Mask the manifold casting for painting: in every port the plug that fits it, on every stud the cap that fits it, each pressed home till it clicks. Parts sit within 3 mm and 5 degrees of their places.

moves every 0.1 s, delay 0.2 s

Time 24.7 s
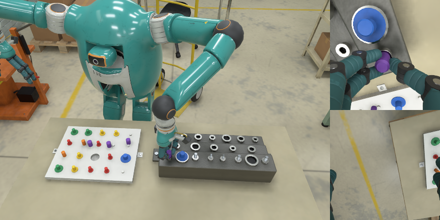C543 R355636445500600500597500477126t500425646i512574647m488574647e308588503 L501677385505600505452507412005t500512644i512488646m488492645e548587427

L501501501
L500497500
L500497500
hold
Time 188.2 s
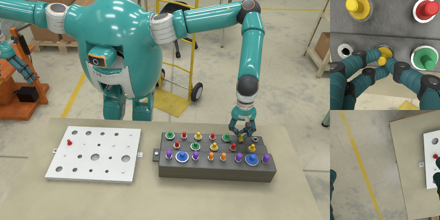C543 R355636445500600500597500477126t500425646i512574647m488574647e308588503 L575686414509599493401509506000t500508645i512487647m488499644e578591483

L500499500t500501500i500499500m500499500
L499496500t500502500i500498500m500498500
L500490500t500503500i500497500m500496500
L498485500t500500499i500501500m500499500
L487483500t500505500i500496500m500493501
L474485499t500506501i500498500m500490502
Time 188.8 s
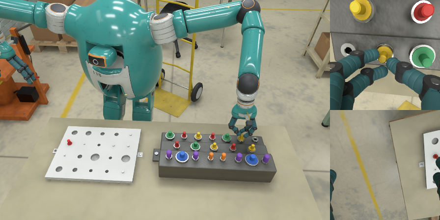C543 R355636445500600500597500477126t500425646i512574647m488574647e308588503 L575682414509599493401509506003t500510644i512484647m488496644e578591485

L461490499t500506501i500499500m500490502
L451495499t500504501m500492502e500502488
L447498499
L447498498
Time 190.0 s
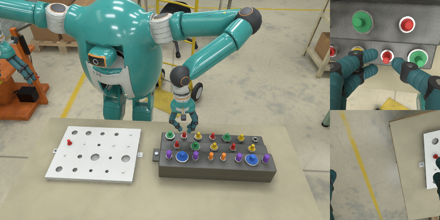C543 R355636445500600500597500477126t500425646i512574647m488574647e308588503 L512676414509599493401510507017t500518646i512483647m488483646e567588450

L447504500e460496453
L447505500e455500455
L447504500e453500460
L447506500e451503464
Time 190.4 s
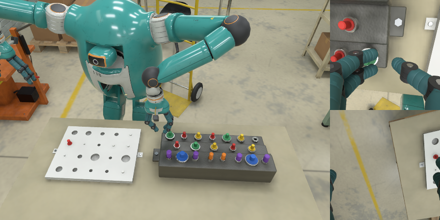C543 R355636445499600499597500477126t500425646i512574647m488574647e308588503 L489677415510599493401510507017t500518646i512483647m488483646e549586429

L447504500499500501500e450503470
L447504501e449505474
L448505501e449506478
L448505500e449506483
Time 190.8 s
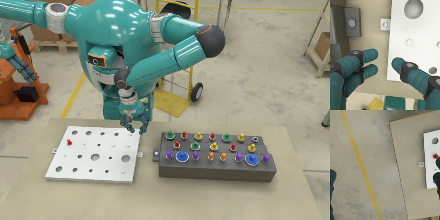C543 R355636445500600500597500477126t500425646i512574647m488574647e308588503 L465679415509599493401510506017t500518646i512483647m488483646e526587415

L448504501e449507488
L447504501e449508492
L448505501e450510495
L447505501e451510499
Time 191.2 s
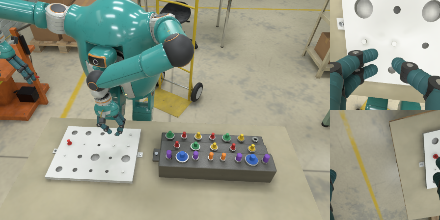C543 R355636445500600500597500477126t500425646i512574647m488574647e308588503 L442681416509599493401510506017t500518646i512483647m488483646e503591409

L447505501
L447504501
L449506502
L450504502
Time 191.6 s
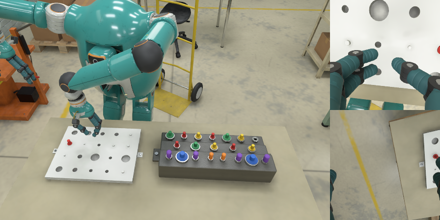C543 R355636445500600500597500477126t500425646i512574647m488574647e308588503 L419683417509599493401510506017t500518646i512483647m488483646e481596410

L455504502
L464503501
L481502501
L494501500
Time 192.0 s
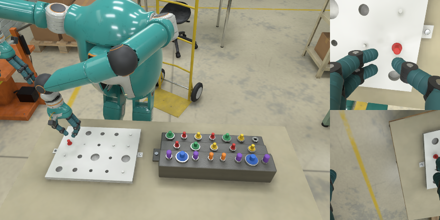C543 R355636445500600500597500477126t500425646i512574647m488574647e308588503 L400685418510599494401510506017t500518646i512483647m488483646e464601415

hold
hold
L501510501
L502519501
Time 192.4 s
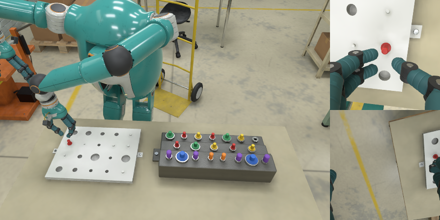C543 R355636445500600500597500477126t500425646i512574647m488574647e308588503 L398685418509599493401509506017t500518646i512483647m488483646e463602416

L502521501
L501517500t500495500i500505500m500504500
L500513500
L500508500t500495500i500506500m500505500
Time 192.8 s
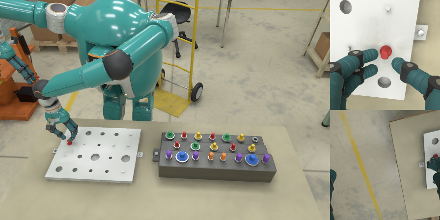C543 R355636445500600500597500477126t500425646i512574647m488574647e308588503 L399693418509599493401509506016t500517646i512484647m488484646e462607416

L500505500t500495500i500506500m500505500
Lt500495500i500506500m500505500
Lt500500499i500501499m500505500
Lt500501499m500505500
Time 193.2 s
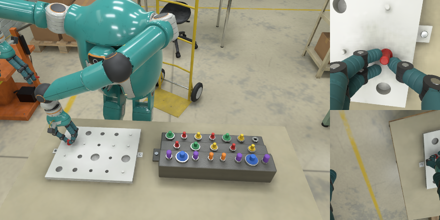C543 R355636445500600500597500477126t500425646i512574647m488574647e308588503 L399695418509599493401509506005t500511646i512489648m488490647e462608416

L500500500m500505500
L500497500t500493498i500507498m500502499
L500492500t500487496i500511497m500505497
L501486500t500483493i500514495m500508495
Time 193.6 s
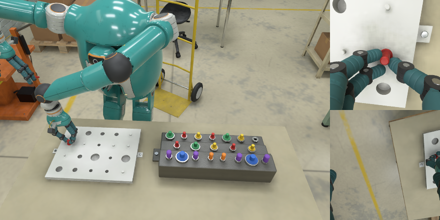C543 R355636445500600500597500477126t500425646i512574647m488574647e308588503 L399695418509599493401509506003t500512645i512489647m488495646e462608416

L505481500t500486493i500515494
L522480499t500488494i500517493
L539482498e536477487
L549487497e543478487
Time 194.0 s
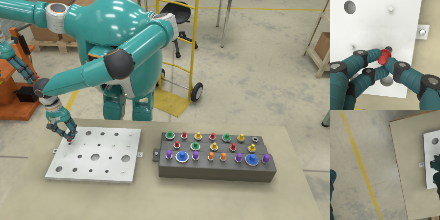C543 R355636445500600500597500477126t500425646i512574647m488574647e308588503 L403688418509599493401509506000t500508644i512488648m488499643e467602414

L552491497
L552492498
L552493498
L552493498
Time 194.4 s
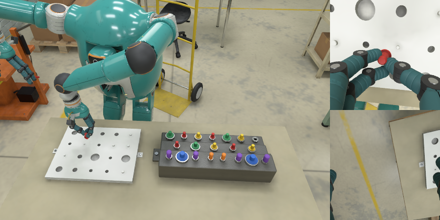C543 R355636445500600500597500477126t500425646i512574647m488574647e308588503 L425683416508599493401509506000t500508644i512488648m488499643e487594409

L553493498
L552493498e550488507
L552493499t500489495i500518492e550488511
L551492499e551490515
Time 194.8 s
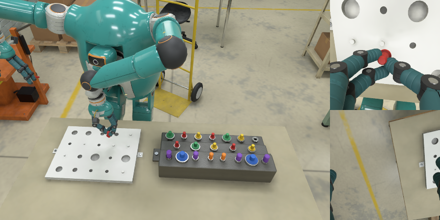C543 R355636445500600500597500477126t500425646i512574647m488574647e308588503 L448680415508599493401509506000t500508644i512488648m488499643e510589410

L552493499e551493518
L552493499e552493523
L553494500e552496528
L552491499e552495534
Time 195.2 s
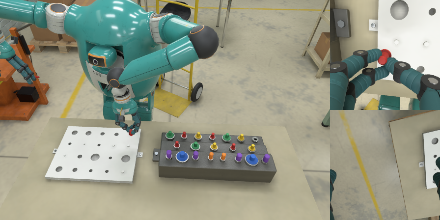C543 R355637445500600500597500477126t500425646i512574647m488574647e308588503 L471677415508599493401509507000t500508645i512488648m488499643e533586418

L553493500e549497538
L552493500
L552493500
L553495500501500499500
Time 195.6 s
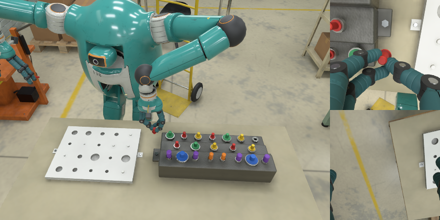C543 R355636445500600500597500477126t500425646i512574647m488574647e308588503 L494673414508599493401509507000t500508645i512488648m488499643e555585435

L553496500
L552499501
L553501501
L553502501
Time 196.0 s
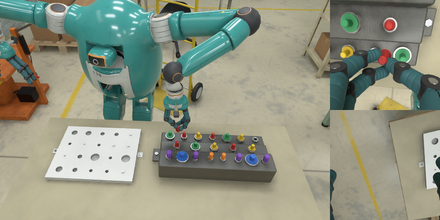C543 R355636445500600500597500477126t500425646i512574647m488574647e308588503 L517672414508599493401509507000t500508645i512488648m488499643e570587457

L553502501
L552502501e510506539
L552502501e507508534
L552502501
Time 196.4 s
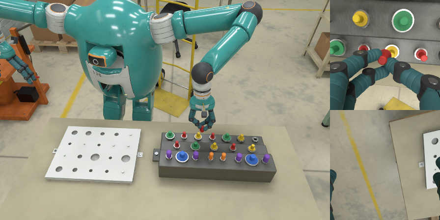C543 R355636445500600500597500477126t500425646i512574647m488574647e308588503 L540673414508599493401509507000t500508645i512488648m488499643e577590475

L552502502
L553502503
L552501502e501504516
L553501502e501505512
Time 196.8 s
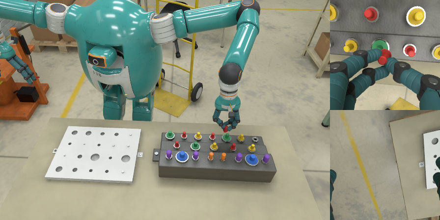C543 R355636445500600500597500477126t500425646i512574647m488574647e308588503 L563674415508599493401509507000t500508645i512488648m488499643e578591487

L552502503t500489495i500519491e500503507
L544503503501500499500e500501502
L535502502
L520500500
